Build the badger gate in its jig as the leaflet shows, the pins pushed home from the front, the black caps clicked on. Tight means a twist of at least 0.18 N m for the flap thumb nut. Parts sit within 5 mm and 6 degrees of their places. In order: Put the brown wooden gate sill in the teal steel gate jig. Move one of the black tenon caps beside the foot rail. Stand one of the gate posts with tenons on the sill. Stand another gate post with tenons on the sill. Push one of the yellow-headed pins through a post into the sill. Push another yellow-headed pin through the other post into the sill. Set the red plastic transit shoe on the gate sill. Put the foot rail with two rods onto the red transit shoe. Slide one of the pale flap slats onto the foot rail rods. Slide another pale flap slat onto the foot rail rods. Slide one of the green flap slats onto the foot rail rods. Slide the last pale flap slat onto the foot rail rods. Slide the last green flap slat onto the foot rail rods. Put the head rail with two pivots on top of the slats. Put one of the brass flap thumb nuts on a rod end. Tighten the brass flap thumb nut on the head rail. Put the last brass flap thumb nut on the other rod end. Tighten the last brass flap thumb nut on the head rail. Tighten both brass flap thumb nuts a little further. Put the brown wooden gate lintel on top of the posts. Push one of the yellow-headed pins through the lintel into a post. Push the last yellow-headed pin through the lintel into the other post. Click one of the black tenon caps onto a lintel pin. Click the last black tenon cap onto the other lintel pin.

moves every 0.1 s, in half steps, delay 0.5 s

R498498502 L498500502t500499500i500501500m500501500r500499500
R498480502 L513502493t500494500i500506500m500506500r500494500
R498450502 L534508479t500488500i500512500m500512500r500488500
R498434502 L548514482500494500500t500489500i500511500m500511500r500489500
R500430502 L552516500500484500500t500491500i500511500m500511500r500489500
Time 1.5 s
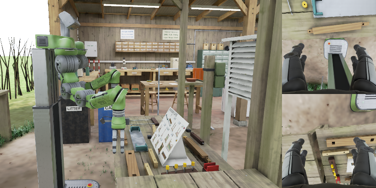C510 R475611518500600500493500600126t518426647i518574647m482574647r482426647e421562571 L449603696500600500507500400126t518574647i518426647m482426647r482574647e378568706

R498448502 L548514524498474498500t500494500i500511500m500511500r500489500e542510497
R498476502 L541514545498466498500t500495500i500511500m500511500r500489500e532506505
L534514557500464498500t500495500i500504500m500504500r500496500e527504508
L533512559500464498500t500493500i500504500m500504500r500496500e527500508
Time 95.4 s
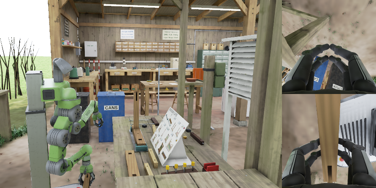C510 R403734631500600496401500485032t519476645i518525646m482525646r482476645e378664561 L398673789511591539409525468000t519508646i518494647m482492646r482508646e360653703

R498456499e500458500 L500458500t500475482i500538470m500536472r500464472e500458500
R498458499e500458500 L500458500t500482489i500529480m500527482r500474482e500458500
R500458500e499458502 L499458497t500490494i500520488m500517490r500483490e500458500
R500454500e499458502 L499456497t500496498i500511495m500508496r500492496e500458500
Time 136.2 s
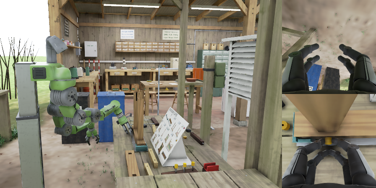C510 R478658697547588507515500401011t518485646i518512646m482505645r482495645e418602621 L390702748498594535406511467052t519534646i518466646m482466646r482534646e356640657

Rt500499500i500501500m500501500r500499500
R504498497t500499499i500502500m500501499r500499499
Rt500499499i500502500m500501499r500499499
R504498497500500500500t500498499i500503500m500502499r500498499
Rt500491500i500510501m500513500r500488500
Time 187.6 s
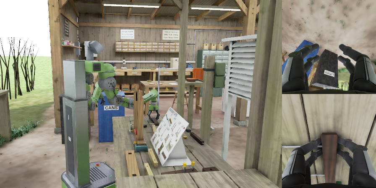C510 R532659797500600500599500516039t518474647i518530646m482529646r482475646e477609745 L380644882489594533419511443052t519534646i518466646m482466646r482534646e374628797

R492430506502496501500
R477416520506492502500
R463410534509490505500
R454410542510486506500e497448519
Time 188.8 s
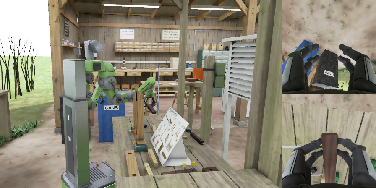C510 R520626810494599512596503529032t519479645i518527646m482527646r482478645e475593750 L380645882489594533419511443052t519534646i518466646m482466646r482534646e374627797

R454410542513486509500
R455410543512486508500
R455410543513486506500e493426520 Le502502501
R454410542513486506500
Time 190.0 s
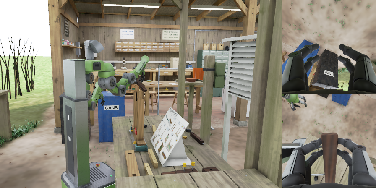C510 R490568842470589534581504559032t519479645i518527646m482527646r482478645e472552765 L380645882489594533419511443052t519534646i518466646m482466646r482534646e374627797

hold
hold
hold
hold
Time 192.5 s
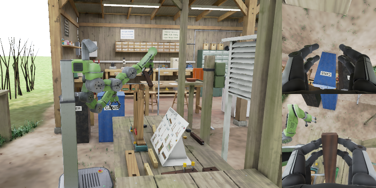C510 R513546784479582552593501536032t519479645i518527646m482526646r482478645e475537712 L432644848503594535403511478052t519534646i518466646m482466646r482534646e394627772

hold
L509486485503504492500 B500500500
L521466463509508485500t500496499i500506499m500506499r500494499
L531452443512512480500t500498500i500502500m500502500r500498500
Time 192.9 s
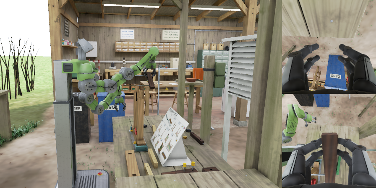C510 R518546758486582555597501524032t519479645i518527646m482526646r482478645e472537692 L447644832507594534401511491052t519534646i518466646m482466646r482534646e399627762

L538444434513516474500t500496500i500506500m500505500r500494500
L542442435513518472500t500500501i500499501m500499501r500501501
L544444437513518472500
L544444437513518472500i500498500r500502500
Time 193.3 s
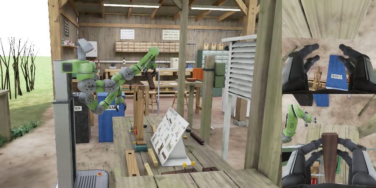C510 R518546758486583555597501523032t519479645i518527646m482526646r482478645e471537691 L448644831510593535401513493052t519534646i518466646m482466646r482534646e399628761

Rm500440451 L542444435513518472500t500501500
L542444435513518472500
L542442435513518472500
L544442435513518472500
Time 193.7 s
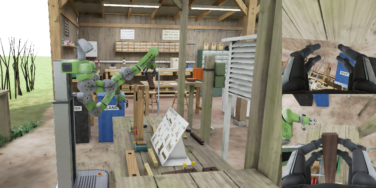C510 R518546757486582555597501523032t519479645i518527646m482526646r482478645e471537691 L457632818530586541405531506044t519530646i518470646m482470646r482530646e395630755

L544444435513518472500e481502491
L544444435513518472500
L542444435514516470500
L542444435516518470500
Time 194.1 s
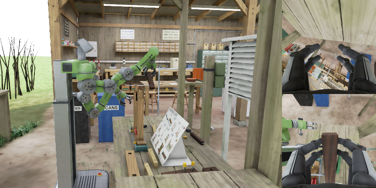C510 R518546757486583555597501523032t519479645i518527646m482526646r482478645e471537691 L467620804553573544415548522048t519532647i518468646m482468647r482532647e391633751

L544444437515518472500
L544444437513518472500
L544444435513518472500
L544444435515518472500
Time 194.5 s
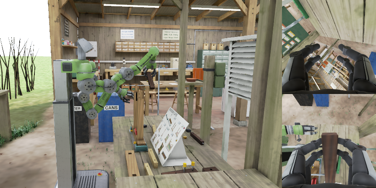C510 R518546757486582555597501523032t519479645i518527646m482526646r482478645e471537691 L478607790572556542430561537048t519532647i518468646m482468647r482532647e388634750

L544444435516518470500
L544444435514518470500
L542446438513518472500
L536454448513516476500
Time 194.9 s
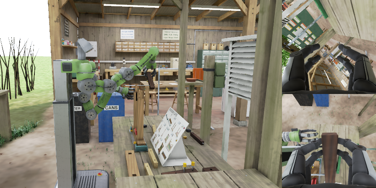C510 R518546757486582555597501523032t519479645i518527646m482526646r482478645e471537691 L488594776586534537450569552048t519532647i518468646m482468647r482532647e389635750

L528466460509512481500
L512480478506508491500
L501492492
hold
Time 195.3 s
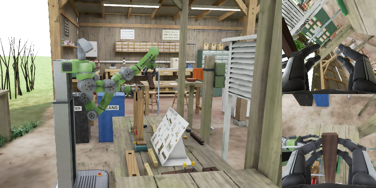C510 R518546757486582555597501523032t519479645i518527646m482526646r482478645e471537691 L498582761595511528473572564048t519532647i518468646m482468647r482532647e393637749

hold
hold
hold
L496498497
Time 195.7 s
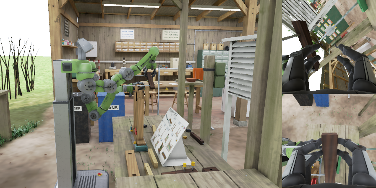C510 R518546757486582555597501523032t519479645i518527646m482526646r482478645e471537691 L505574752598497520488570571048t519532647i518468646m482468647r482532647e397637748

hold
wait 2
L502488490e527504495
L507476483502498500500
L513464476
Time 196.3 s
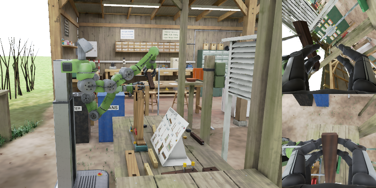C510 R518546757486582555597501523032t519479645i518527646m482526646r482478645e471537691 L505574752598497519488570571048t519532647i518468646m482468647r482532647e397637748

L513454472502500502500
L516452470502500502500
Rt499543473i501440451m501440450r501556456 L516454470
L518460477
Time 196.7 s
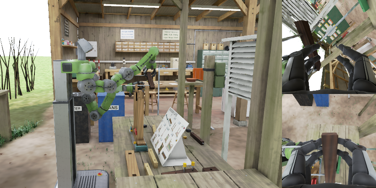C510 R518546757486583555597501523032t519479645i518527646m482526646r482478645e471537691 L505572751598497519488569571048t519532647i518468646m482468647r482532647e399637748

L519468483
L522482492
L522492500
L520496504
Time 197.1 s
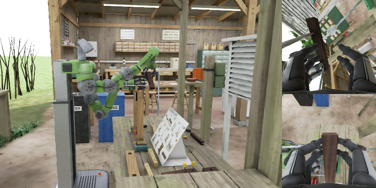C510 R518546757486582555597501523032t519479645i518527645m482526646r482478645e471537691 L509563745598498520487568572048t519532647i518468646m482468647r482532647e412633743

L514496502
L506498499
hold
hold
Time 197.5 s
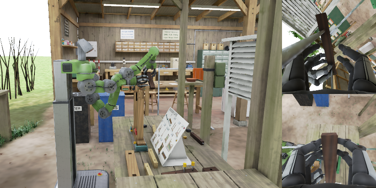C510 R518546757486582555597501523032t518478645i518526645m482526645r482478645e471537691 L514558743598498520487568572048t519532647i518468646m482468647r482532647e421629740

hold
hold
Lt500495500i500505500m500505500r500495500
hold
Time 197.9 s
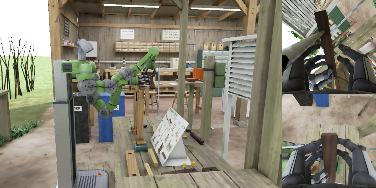C510 R518546757486582555597501523032t518478645i518526645m482526645r482478645e471537691 L517558743598498520487568572048t519532647i518468646m482468647r482532647e423628740

Lt500495500i500505500m500505500r500495500
Lt500494500i500505500m500505500r500495500
Lt500495500i500505500m500505500r500495500
Lt500495500i500505500m500505500r500495500
Lt500495500i500505500m500505500r500495500
Lt500495500i500500501m500505500r500499500
Lt500495500i500499500m500505500r500501500
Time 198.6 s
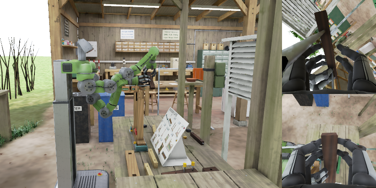C510 R518546757486582555597501523032t518478645i518526645m482526645r482478645e471537691 L517558743598498520487568572039t519527647i518472646m482472647r482527647e423628740

Lt500495500m500505500
Lt500495500m500505500
Lt500495500m500505500r500499500
Lt500499500i500501500m500501500
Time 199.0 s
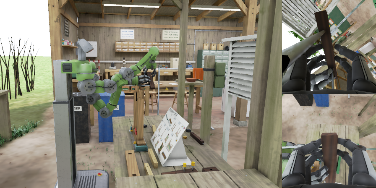C510 R518546757486582555597501523032t518478645i518526645m482526645r482478645e471537691 L517558743598498520487568572028t519521647i518477647m482478647r482523647e423628740

Lt500487494i500521493m500519491r500480493
Lt500474485i500538481m500536478r500463481
Lt500466477i500547470m500546466r500453470
Lt499467479m500545468
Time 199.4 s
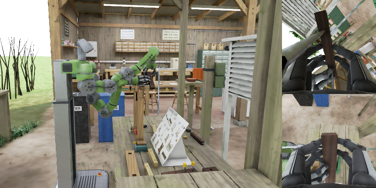C510 R518546757486582555597501523032t518478645i518526645m482526645r482478645e471537691 L517558743598498520487568572023t519515647i518476647m482484647r482524647e423628740

Li500546471r500456472
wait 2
Rt501525490i500463483m500462482r500535484
Rt500501500i500499500m500499500r500501500
R496500497500500500500t500499500i500501500m500501500r500499500
Rt499499499i500501500m500501500
Rt500499499i500501500m500501500r500500499
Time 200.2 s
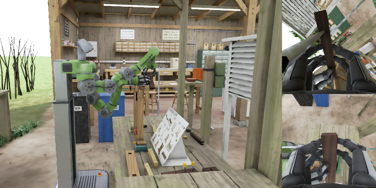C510 R518546757486582555597501523032t518478645i518526645m482526645r482478645e471537691 L517558743598498520487569572017t519512646i518478646m482486646r482520645e423628740

Rt500499500i500501500m500501500r500499500
Rt500491500i500508500m500508500r500490500
Rt501488501i500508500m500508500r500488500
Rt501492501i500506501m500505501r500491501
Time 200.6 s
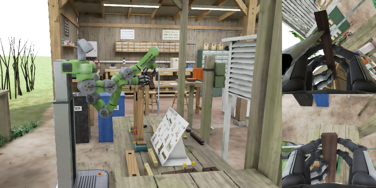C510 R518546757486582555597501523037t518475646i518528646m482528646r482475646e471537691 L517558743598498520487569572017t519512646i518479646m482486646r482520645e423628740

Ri500502501r500496501
R497492493r500500501
R501480486
R502466476
R504452466
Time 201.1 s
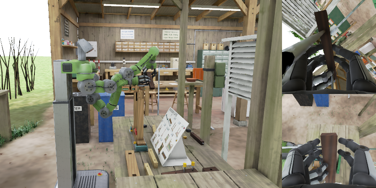C510 R518546757486582555597501523052t518467645i518534646m482534646r482467646e471537691 L517558743598498520487568572017t519512646i518479646m482486646r482519645e423628740

R504452464
R503460472
R501474482
hold
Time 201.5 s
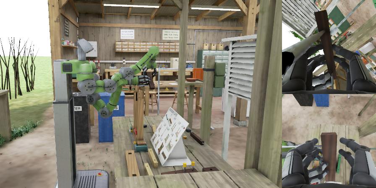C510 R519544756486582555597502523057t519464646i518536647m482536647r482464647e471535690 L517558743598498520487568572017t519512646i518479646m482486646r482519645e423628740

hold
hold
hold
L492512511495498505500
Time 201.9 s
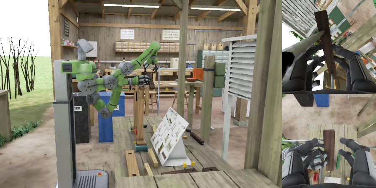C510 R520535750486582555597502523057t519464646i518536647m482536647r482464647e471525686 L517558743598498520487568572017t519512646i518479646m482486646r482519645e423628740

L486528524490494512500
L479542537484490520500
L476550544481488525500
L475554546479488527500
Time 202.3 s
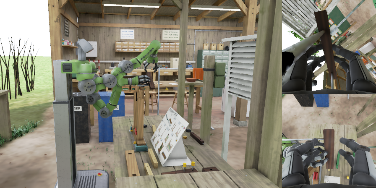C510 R521534749486582555597501523057t519464646i518536647m482536647r482464647e471523686 L517558743598498520487568572017t519512646i518479646m482486646r482519645e423628740

L477554547479488527500
L477554547479488527500
L475554548479488527500
L475554548479488527500
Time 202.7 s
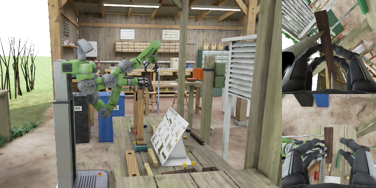C510 R521534749486582555597501523057t519464646i518536647m482536647r482464647e471523686 L514565750596511525475572565017t519512646i518479646m482486646r482519645e422628741

L477554549479486527500
L477554547479486525500
L477556547479488527500
L477554549481488527500
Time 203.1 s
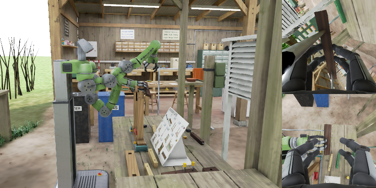C510 R521534749486582555597501523057t519464646i518536647m482536647r482464647e471523686 L509579760589534529456574550017t519512646i518479646m482486646r482519645e421627745

L477552547481488525500
L481544539484490521500t500468479i500546472m500545467r500457473
L484532530487492516500
L489516514492496509500
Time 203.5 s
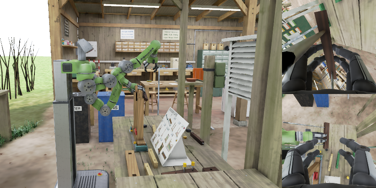C510 R521534749486582555597501523057t519464646i518536647m482536647r482464647e471523686 L504592771578556530437570533017t519512646i518479646m482486646r482519645e420626750

hold
R495498495
hold
hold
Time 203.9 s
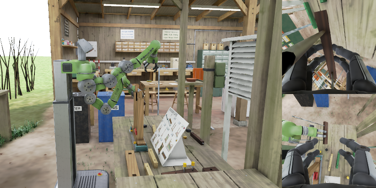C510 R521534749486582555597501523057t519464646i518536647m482536647r482464647e471523686 L500604781564572526423561519017t519512646i518479646m482486646r482519645e420624756

hold
hold
hold
L498496498
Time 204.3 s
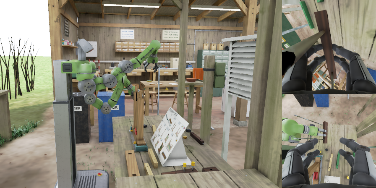C510 R520533749486582555597501523057t519464646i518536647m482536647r482464647e471523686 L499605782562574525422560516017t519512646i518479646m482486646r482519645e419623757

Le490486498
Re500500500 Le491488496
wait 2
B498500495
B492499482
B484498464
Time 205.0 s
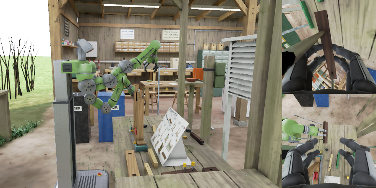C510 R520534749486582555597501523057t519464646i518536647m482536647r482464647e471523686 L499605782562574525422560516017t519512646i518479646m482486646r482519645e419623757

B477498449
B473498441
B472498441
B476498447
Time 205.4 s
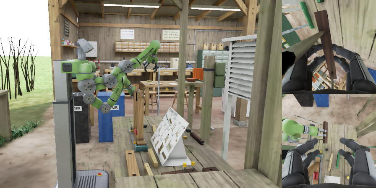C510 R521534749486582555597502522057t519464646i518536647m482536647r482464647e470523685 L499605782562574525422560517017t519512646i518479646m482486646r482519645e418622756

B483498461
B491499480
hold
hold
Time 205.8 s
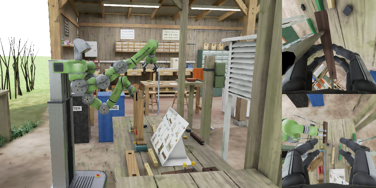C510 R517533726494582556600501509056t519464646i518536647m482536647r482464647e458523670 L501605762565574516425560528017t519512646i518479646m482486646r482519645e417622748

L498496502500500500500
L494494499
hold
hold
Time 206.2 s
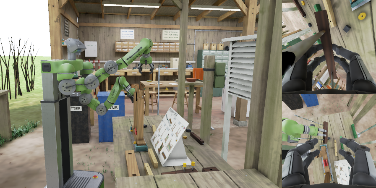C510 R511533706501582557600501496056t519464646i518536647m482536647r482464647e447523659 L499605744567574509429560537017t519512646i518479646m482486646r482519645e415622741

hold
hold
hold
L492500497
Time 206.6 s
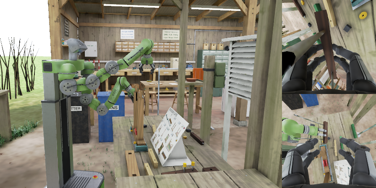C510 R512534707501582557600502497056t519464646i518536647m482536647r482464647e447523659 L500605745566575509428559536017t519512646i518479646m482486646r482519645e415622741

L466508483499498508500
L437520465495496516500
L422528452496496518500
L419532445496496520500
